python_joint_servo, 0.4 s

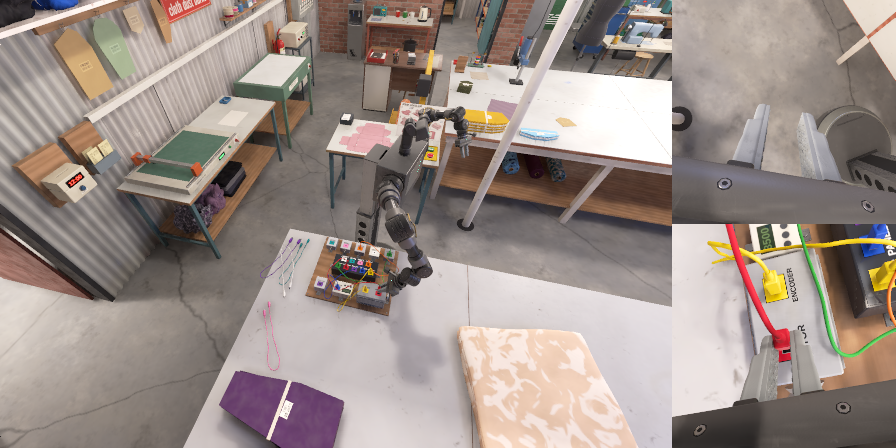R joints -46 125 -6 102 -67 21 -83, 238 -640 1029, -56 -15 -81, -26 97 0, 13. L joints 100 107 -75 127 -79 17 86, 335 524 1164, 46 -27 -85, -50 -87 0, 27. Torso joints 835. Base. Camera 425 -1397 2391, -34 57 -75, 87 50 -1
right.servo_j([-0.803, 2.182, -0.103, 1.780, -1.167, 0.371, -1.446])
right.gripper.move(0.013)
left.servo_j([1.749, 1.870, -1.305, 2.222, -1.387, 0.302, 1.502])
left.gripper.move(0.027)
torso.move(0.835)
base.move(0.000, 0.000, 0.000)

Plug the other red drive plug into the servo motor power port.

right.servo_j([-0.807, 2.183, -0.102, 1.773, -1.167, 0.374, -1.450])
right.gripper.move(0.000)
